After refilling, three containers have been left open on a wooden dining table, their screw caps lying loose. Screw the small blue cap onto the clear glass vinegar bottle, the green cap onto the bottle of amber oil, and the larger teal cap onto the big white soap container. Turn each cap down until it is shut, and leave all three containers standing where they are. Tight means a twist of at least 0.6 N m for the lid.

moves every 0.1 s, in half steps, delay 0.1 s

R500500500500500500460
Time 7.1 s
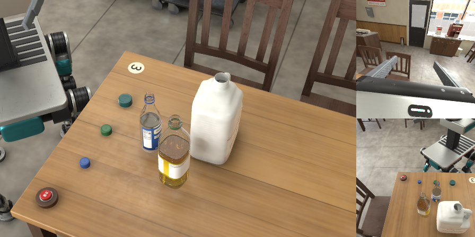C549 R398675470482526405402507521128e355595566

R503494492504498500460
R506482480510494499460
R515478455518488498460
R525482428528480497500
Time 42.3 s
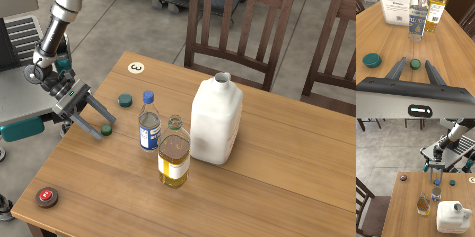C549 R448798492574557465457500410068e428681546

R500500500500500500460
R500500500500500500460
R501500498500500500460
R501502498500500500462
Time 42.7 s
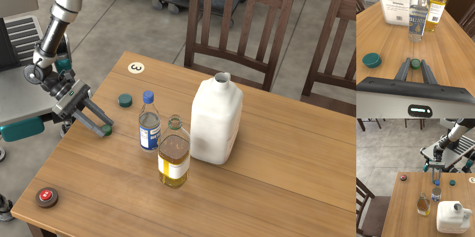C549 R448798492574556465457500410036e428681546

hold
hold
R504482493501502503500
R509462482503504507500
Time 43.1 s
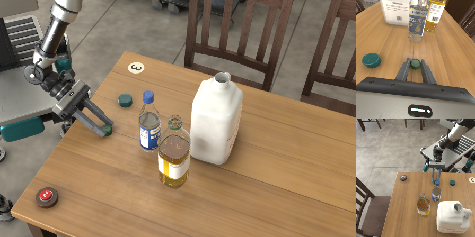C549 R448798492575556464457500410035e428681546

R522432466505506510500
R528414454509508513500
R534402443507508514500
R536398440507510514500
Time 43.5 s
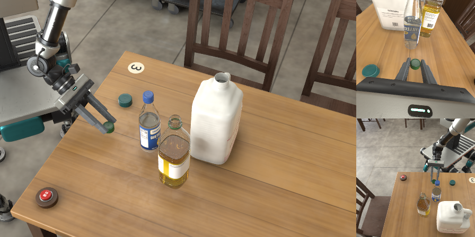C549 R452786486570562464454500411035e427669548

R539398440506508513500
R545400441505504510500
R549400443505490508500
R552400445503478507500
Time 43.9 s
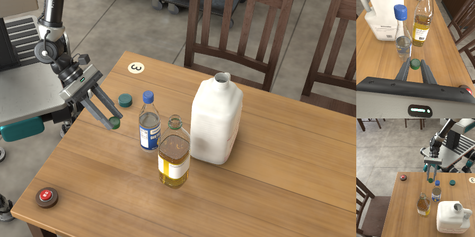C549 R460767475564568465452500412035e419644548

R554400447502466504500
R555402448502462501500
R560404448499458497500
R561404449498458496500
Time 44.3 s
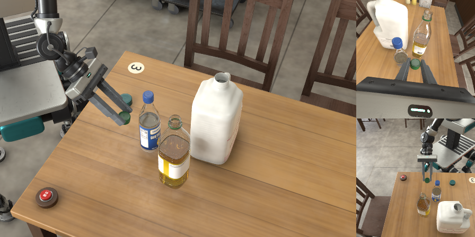C549 R469752467568570477468500405035e412636541

R564408453497458493500
R567414455498458492500
R569422459499458490500
R573428461500458488500
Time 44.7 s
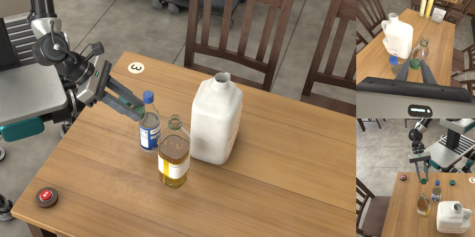C549 R480736458574567495493500400035e407636532

R582434462500466486500
R589444465501474484500
R588466474501484484500
R577486483501490487500
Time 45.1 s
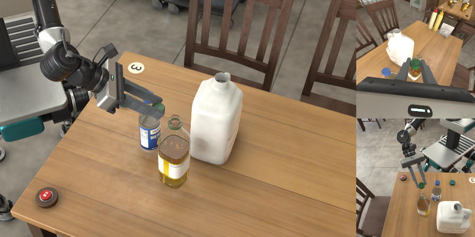C549 R494725452578562510513500401035e406647521

R554502494500496488500
R533508500501498491500
hold
R506504499
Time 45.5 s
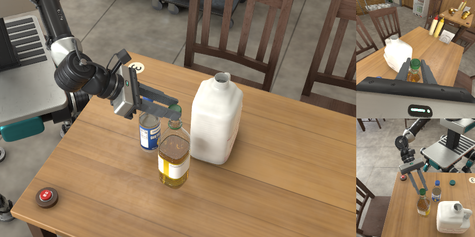C549 R503725451581557514517500401035e406657515

hold
hold
hold
R500512500
